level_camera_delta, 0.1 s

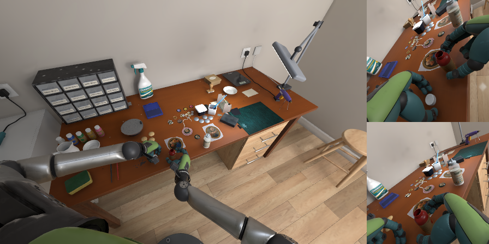R -53 664 392, -63 46 63, 71 0 71, 54, tips 15 12 124, 24 81 125, 6 81 125, -10 40 66, -21 39 59. L -151 687 395, -1 100 0, -42 -1 -91, 38, tips 15 -20 124, 23 -73 125, 7 -73 125, -10 -40 66, -21 -39 59. Camera 702, 0 73 68, 100 0 0

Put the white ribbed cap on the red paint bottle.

R500500500500500500491t500506500i500494500m500494500r500500500l500500500 L500501500500500500492t500495500i500505500m500505500r500500500l499500499
